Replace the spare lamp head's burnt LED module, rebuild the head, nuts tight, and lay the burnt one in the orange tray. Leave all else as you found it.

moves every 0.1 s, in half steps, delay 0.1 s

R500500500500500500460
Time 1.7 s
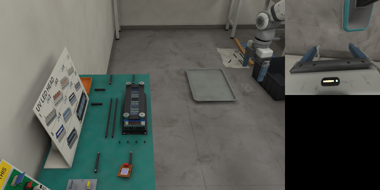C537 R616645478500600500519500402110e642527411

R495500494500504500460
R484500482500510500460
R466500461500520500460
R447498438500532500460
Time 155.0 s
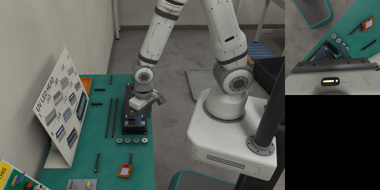C537 R500670432500600500435500424050e539528436

R487500561500534500540
R481500588500550500540
R474500614500566500533
R472500627502574499500
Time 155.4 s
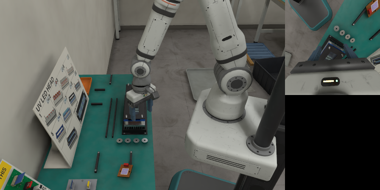C537 R498670441500600500422500437076e537528442

R472500621502572499500
R477502605503560500500
R485512574501542502500
R491526545501526502500
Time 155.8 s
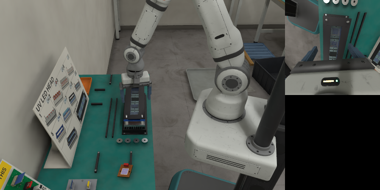C537 R491671468500600500401500487104e534531454

R494538521503512500500
R498546507
R500540500
R502528499500500500500
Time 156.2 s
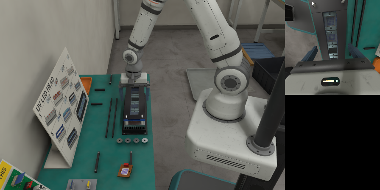C537 R490677475500600500400500499104e528536459

R500514500
R500506500
hold
hold
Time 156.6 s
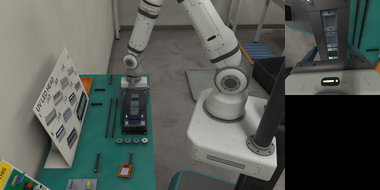C537 R490682475500600500400500500104e524539461

hold
R500500500500500500460
R500500500500500500460
R500500500500500500460
R500500500500500500460
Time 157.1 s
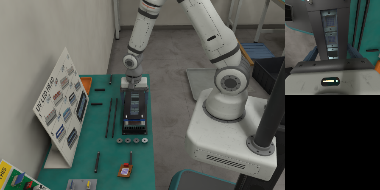C537 R490682475500600500400500499091e524539461

R502500499500500500490
R502500499500500500490
R500494500500500500490
R500486500
R500468500
R500450500
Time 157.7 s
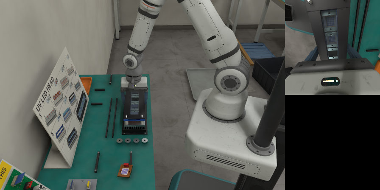C537 R490681475500600500400500499090e525538460

R500444506500496500500
R496454520500488500500
R491472545500472500500
R483486572500454500500
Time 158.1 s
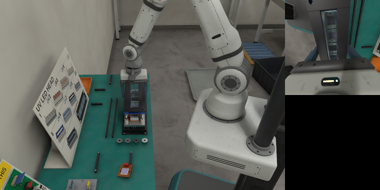C537 R490673475500600500400500497090e532533458

R478496598500438500500
R474498620500424500500
R472498630500418500500
R472496633500416500500
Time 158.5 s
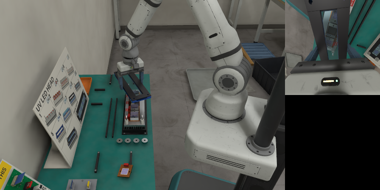C537 R485670495500600500412500453090e531537468

R472496633501414502500
R470496634501414502500
R472504624501420502500
R476514610503430500500
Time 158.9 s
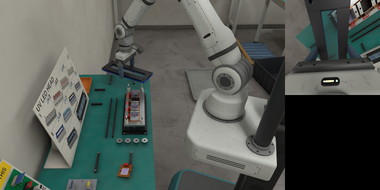C537 R478670524500600499457500410090e528545482

R481532585503444500500
R487552556501462502500
R494570529500480500500
R498580510
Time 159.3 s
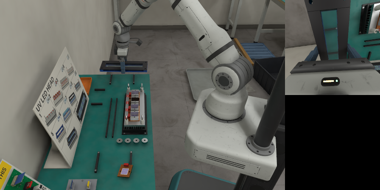C537 R474677542500600500497500400090e523557494

R497572500
R499554496
R500532497
R502518499
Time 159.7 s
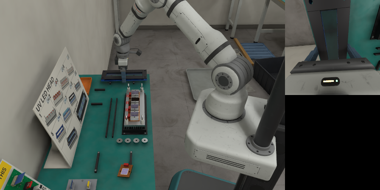C537 R473692544500600500500500400090e519567499

R502508499
hold
hold
R500502500500500500512
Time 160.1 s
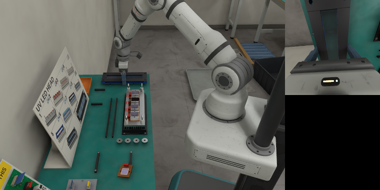C537 R473696544500600501500501400090e518569500

R500500500
R502498499
R502496499
R502486499
R500472500
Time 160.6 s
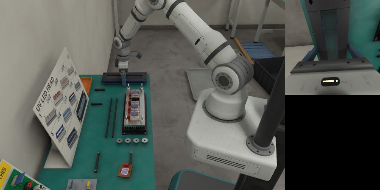C537 R473695544500600501500501400102e518568500

R500448500
R500428497
R502416487500508500500
R506418474500520500500
